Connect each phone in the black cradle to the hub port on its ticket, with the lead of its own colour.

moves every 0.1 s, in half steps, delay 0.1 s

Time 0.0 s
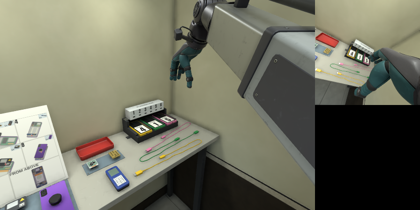C521 R519532395501600500461500592093t515490622i521603619m504605623r487605619l472601598e536491348

hold
B503498500
B511491500
R501502504 B522483500
B532475501
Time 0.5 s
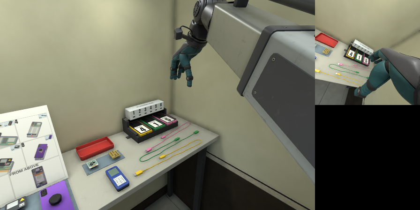C521 R521531400501600501461500592093t515490622i521603619m504605623r487605619l472601598e537491354

B539469501
B545464500
B549461500
B549461501
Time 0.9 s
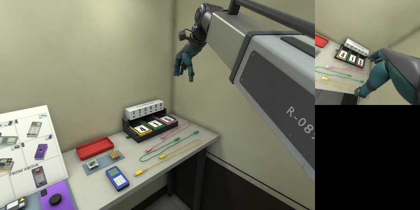C521 R527532424501600500461500592093t515490622i521603619m504605623r487605619l472601598e543491376

B547463501
B542467501
B534473501
B525480500
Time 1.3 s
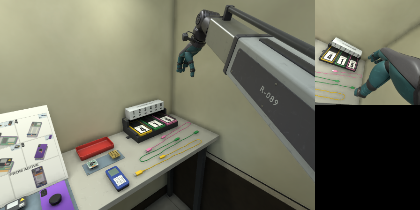C521 R532532446500600500461500592093t515490622i521603619m504605623r487605619l472601598e549491398

B514489500
hold
hold
hold
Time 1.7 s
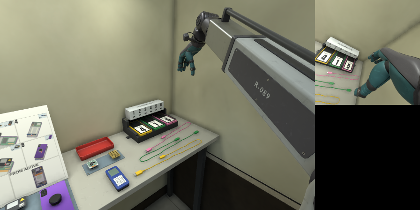C521 R533532449501600500461500592093t515490622i521603619m504605623r487605619l472601598e550491402

hold
hold
Rm500499500
Ri498500500m500488501r500493502l500499501
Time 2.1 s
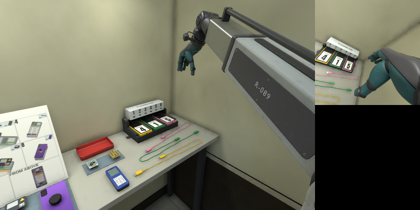C521 R533532450501600500461500592093t515490622i521603619m504605623r487605619l472601598e550491402

Ri496500500m500458493r500469502l501484506
Ri495500500m501445481r502439484l505455503
Rm502448469r503436461l508439485
Rm502471474r501457457l508450470
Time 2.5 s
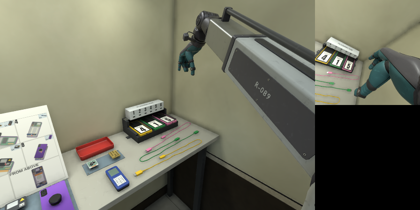C521 R533532449501600500461500592072t515490622i517603619m505550607r490548608l476560603e550491402

Ri499500500r501484472
Rm501495492r501498491l503491483
Rm500497493r501499498l502497492
R496508501499504501500t500504500i500497501m500498495r501500498l502498495
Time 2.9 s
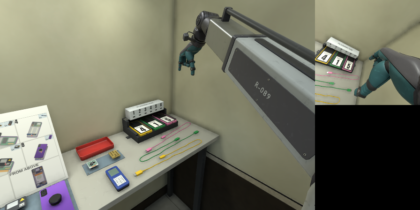C521 R533532449501600500461500592065t515490622i516603619m506537590r491532580l480533574e550491402

R490520501498510504500t500507500i500494502
R480536502498518507500t500510500i500491503
R472552501498526510500t500511500i500490503
R469560501498530513500t500510497i499490498
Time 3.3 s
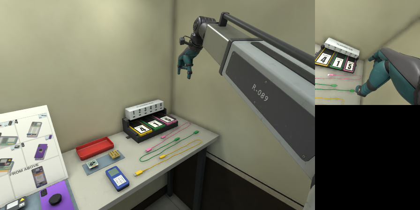C521 R529539449496600499473500596051t515500622i516595621m506536587r492532578l481532571e546498401

R467564500498532515500t500511489i499489491
R465566500496532514500t500510487i500489486
R465566500498532513500t501509488i502490486
R466570501498532513500t501509492i502490491
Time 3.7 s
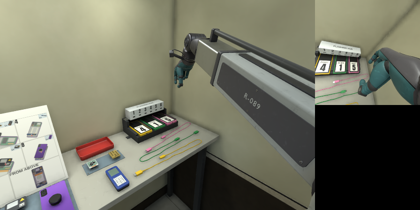C521 R521553449485599500496500600030t516513610i516580609m506536587r492532578l481532571e539510398

R467576500496532514500t501509495i501490496
R467582500496532514500t501510497i501491499
R467588500498532513500t501511498i501495500
R469590498499530511500t501507499i501495500
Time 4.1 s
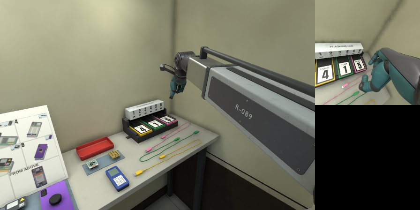C521 R514570449475597502519503598013t517525605i517570606m506536587r492532578l481532571e531525396

R472590499498526510500t500501499i500496499
R479578500497520508500t500499500
R484560501498516507500t500501500
R490536501498510504500
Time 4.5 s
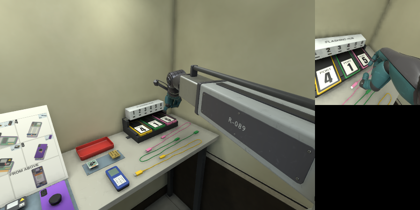C521 R509586449470595506534506594009t517527604i518566605m506536587r492532578l481532571e526539395

R496514501t500503499i501495499m500500499r500499499l501500499
Rt500501500i500499500m501500500r499500500l501500500
Rt500502499i500498499m500500499r500500499l501500500
Rt500501500i499502500m500500501r499500500
hold
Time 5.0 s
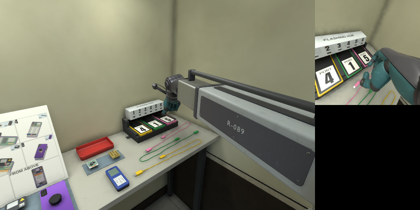C521 R508588449469595506536506593005t517531604i518565604m506536587r491531578l482532571e525540395

Ri500501501
Rt500499500
R501502504
hold
R501500501
hold
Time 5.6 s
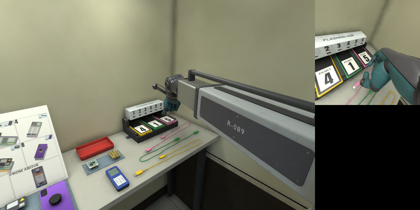C521 R508588450469595506536506593006t517530604i518565605m506536587r491531578l481532571e525540396

R500502500500502500500t500501500i500498499
R502514496500506497500t500505500i500495499
R503528492497512494500
R504544486493520490500
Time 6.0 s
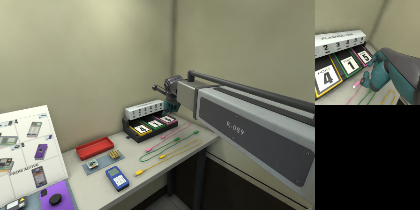C521 R509591448471596506540506591001t517533604i518562604m506536587r491531578l481532571e524542395

R504556480491524487500t500502500i500498500
R507562478491526487500
R507562478491528487500t501500499i501496498m500500499r501500499l501500499
R505562479491528487500t500499500i500499500r501500500l501501500
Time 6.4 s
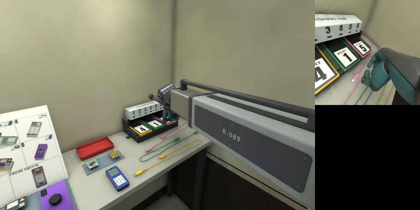C521 R510604444481598505557507582000t517535604i519559604m506536587r491531578l481532571e516551393

R505558482491524487500t500500499i500499500
R505546485492520488500t500501501i500502501
R503532489495514491500
R502516496i500501500
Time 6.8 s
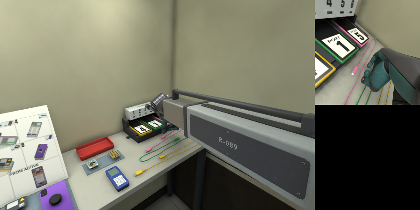C521 R511614440489599503569506572000t518536604i519559604m506536586r492531578l482533570e511559394

R501506499499502499500
hold
hold
R485508516
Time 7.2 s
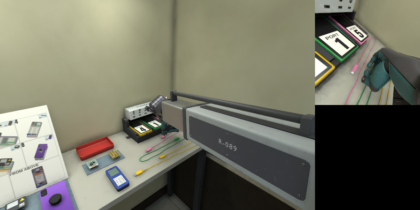C521 R511614440490599502570506571000t518536604i519560604m506536586r492531578l482533570e510560394

R470516530
R463522536
R466524534
R476526524500498500500
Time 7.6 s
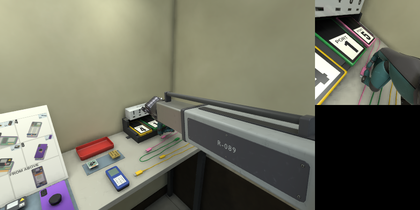C521 R505619446490599502570506571000t518536604i519560604m506536586r492531578l482533570e504563401

R488526514
R498524504
R503520500
R509510495
